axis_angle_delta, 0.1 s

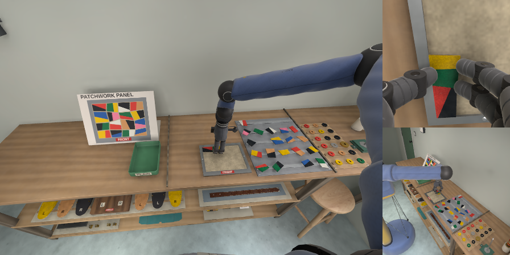R 665 -202 27, 0 1 -100, -99 13 0, 22, tips 0 -23 177, 15 22 178, -15 22 178. Base. Head -5 45. Camera 138 -13 724, 70 -5 -71, -8 -100 0

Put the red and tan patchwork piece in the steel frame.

position: 0.0 0.0 0.4; rotation: -0.97 0.24 0.05 0.2; gripper: 2.2; thumb: 0.0 0.0 -0.1; index: 0.0 0.1 0.0; middle: 0.0 0.1 0.0
base: 0.0 0.0 0.0
